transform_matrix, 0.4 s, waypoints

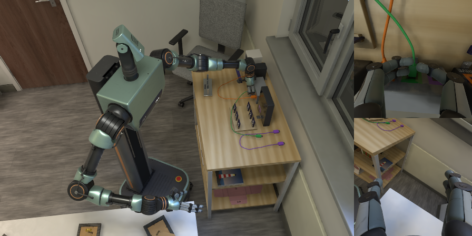R 446 -246 142, 61 62 -49, 79 -47 38, 126, tips 0 -75 146, 12 74 147, -12 74 147. L 460 658 41, 10 2 -99, -52 85 -4, 8, tips 0 15 130, 12 -7 131, -12 -14 131. Base. Camera 758 -804 1558, -33 54 -77, 90 44 -8
right matrix: -0.006 0.793 0.609 0.446 0.625 -0.473 0.621 -0.246 0.781 0.384 -0.493 0.142; gripper: 0.126; thumb: 0.000 -0.075 0.146; index: 0.012 0.074 0.147; middle: -0.012 0.074 0.147
left matrix: -0.847 -0.521 0.105 0.460 -0.522 0.853 0.022 0.658 -0.101 -0.036 -0.994 0.041; gripper: 0.008; thumb: 0.000 0.015 0.130; index: 0.012 -0.007 0.131; middle: -0.012 -0.014 0.131
base: 0.000 0.000 0.000

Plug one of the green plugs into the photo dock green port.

right matrix: -0.005 0.794 0.609 0.447 0.626 -0.472 0.621 -0.246 0.780 0.384 -0.494 0.142
left matrix: -0.847 -0.521 0.106 0.458 -0.522 0.853 0.021 0.657 -0.102 -0.038 -0.994 0.041; gripper: 0.000; thumb: 0.000 -0.006 0.115; index: 0.012 0.010 0.119; middle: -0.012 0.004 0.120
